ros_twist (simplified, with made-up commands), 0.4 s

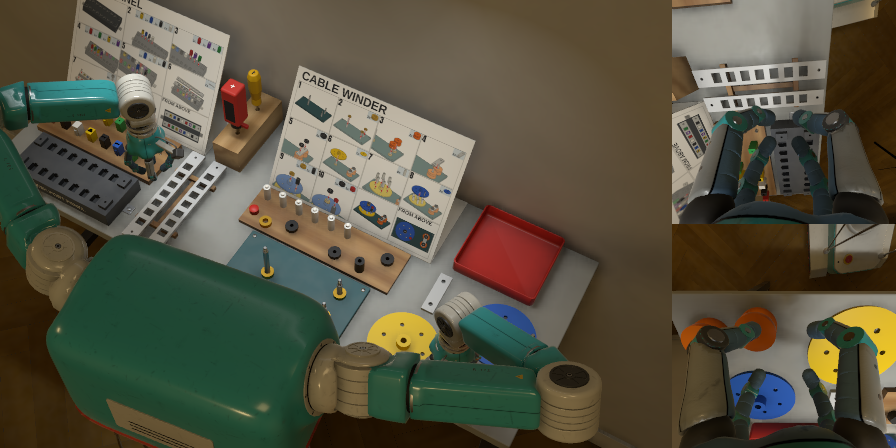R 254 -385 74, 0 -1 -100, 80 60 -1, 63, tips 0 -38 123, 38 0 123, 0 38 123, -38 0 123. L 409 325 185, -1 0 -100, -84 -54 1, 28, tips 0 21 123, 21 0 123, 0 -21 123, -21 0 123. Base. Camera -544 -460 1675, 53 21 -82, 37 -93 1

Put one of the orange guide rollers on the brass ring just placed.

right_twist: {linear: {x: -0.022, y: -0.081, z: -0.031}, angular: {x: 0.00, y: 0.00, z: 0.00}}
right_gripper: {position: 0.064}
right_thumb: {thumb_x: 0.000, thumb_y: 0.000, thumb_z: 0.000}
right_index: {index_x: 0.000, index_y: 0.000, index_z: 0.000}
right_middle: {middle_x: 0.000, middle_y: 0.000, middle_z: 0.000}
right_ring: {ring_x: 0.000, ring_y: 0.000, ring_z: 0.000}
left_twist: {linear: {x: 0.000, y: 0.000, z: 0.000}, angular: {x: 0.00, y: 0.00, z: 0.00}}
left_gripper: {position: 0.028}
left_thumb: {thumb_x: 0.000, thumb_y: 0.000, thumb_z: 0.000}
left_index: {index_x: 0.000, index_y: 0.000, index_z: 0.000}
left_middle: {middle_x: 0.000, middle_y: 0.000, middle_z: 0.000}
left_ring: {ring_x: 0.000, ring_y: 0.000, ring_z: 0.000}
cmd_vel: {linear: {x: 0.000, y: 0.000}, angular: {z: 0.000}}
